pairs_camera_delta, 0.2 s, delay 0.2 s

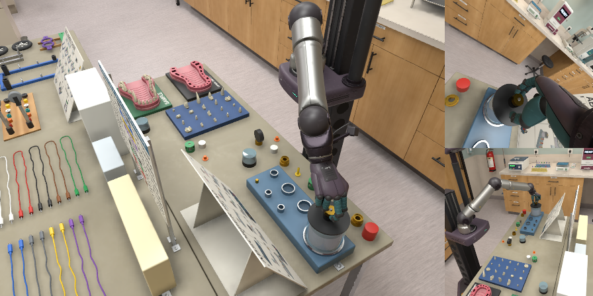R 284 155 915, 5 74 67, 28 64 -72, 42, tips 15 21 124, 25 76 125, 8 79 126, -10 40 66, -21 40 59. Base. Camera 923, -5 -74 -67

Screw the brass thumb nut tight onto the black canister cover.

position x=-7 y=+17 z=-15 rotation rx=+0.2 ry=+0.3 rz=+0.5 grip=-5 thumb thumb_x=+0 thumb_y=+0 thumb_z=+0 index index_x=-1 index_y=-4 index_z=+0 middle middle_x=-1 middle_y=-6 middle_z=-1 ring ring_x=+0 ring_y=+0 ring_z=+0 little little_x=+0 little_y=+0 little_z=+0 | base forward=+1 left=+0 turn_left=-0.2
